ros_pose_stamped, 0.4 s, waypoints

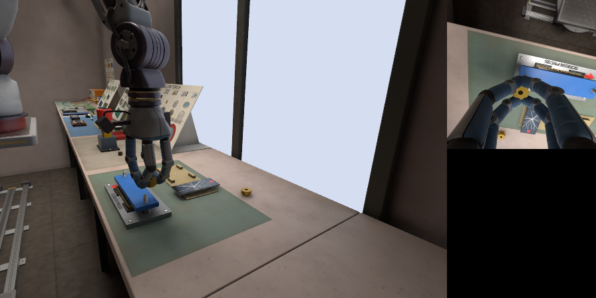R 536 -430 90, 1 0 -100, -21 98 -1, 0, tips 19 -3 145, 18 4 146, -18 6 146, -18 -7 146. Base. Camera 375 -896 290, 58 77 -27, 81 -59 3
pose: {position: {x: 0.5363, y: -0.4297, z: 0.0896}, orientation: {x: -0.108, y: 0.994, z: -0.002, w: 0.004}}
gripper: {position: 0.0000}
thumb: {thumb_x: 0.0192, thumb_y: -0.0033, thumb_z: 0.1455}
index: {index_x: 0.0184, index_y: 0.0040, index_z: 0.1455}
middle: {middle_x: -0.0184, middle_y: 0.0061, middle_z: 0.1456}
ring: {ring_x: -0.0184, ring_y: -0.0070, ring_z: 0.1459}
base: {forward: 0.0000, left: 0.0000, turn_left: 0.000}

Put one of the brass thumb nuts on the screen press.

pose: {position: {x: 0.5275, y: -0.4244, z: 0.0774}, orientation: {x: -0.185, y: 0.983, z: -0.003, w: 0.001}}
gripper: {position: 0.0001}
thumb: {thumb_x: 0.0182, thumb_y: 0.0032, thumb_z: 0.1422}
index: {index_x: 0.0184, index_y: -0.0065, index_z: 0.1405}
middle: {middle_x: -0.0184, middle_y: -0.0043, middle_z: 0.1406}
ring: {ring_x: -0.0184, ring_y: 0.0046, ring_z: 0.1409}
base: {forward: 0.0000, left: 0.0002, turn_left: 0.000}
